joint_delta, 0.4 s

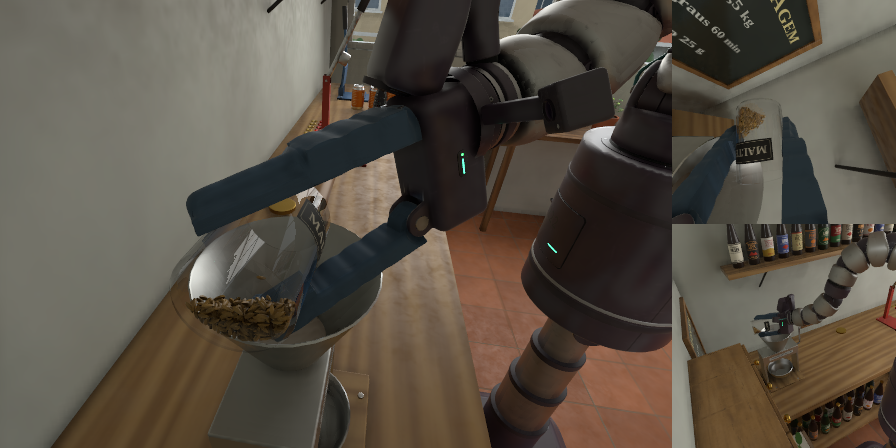R joints -44 11 5 32 6 -19 93, 602 473 1315, 79 57 -23, 32 -5 95, 69. Torso joints 414. Camera 514 633 1431, 9 -82 -56, -99 -14 5

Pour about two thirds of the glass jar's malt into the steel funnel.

R514507540512427460553490
